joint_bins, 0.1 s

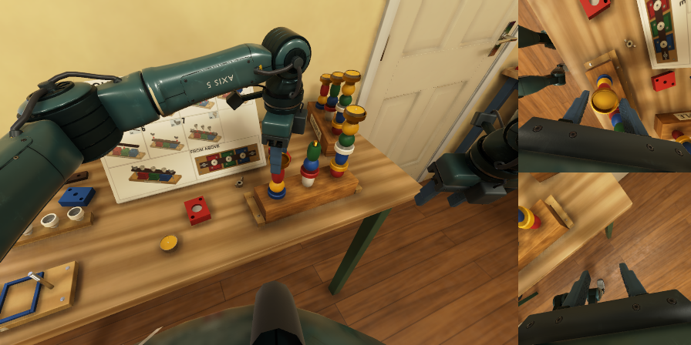R joints 97 75 -99 121 -100 78 47, 425 -322 142, 25 0 -97, 1 -100 1, 53. L joints 87 7 -80 74 -95 98 143, 500 -17 168, 0 -1 -100, 98 -21 0, 54. Torso joints 422. Base. Camera 111 5 504, 71 4 -70, 5 -100 0

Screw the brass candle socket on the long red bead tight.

128 128 128 128 128 128 128 123 128 128 128 128 128 128 128 126 128 128 128 128
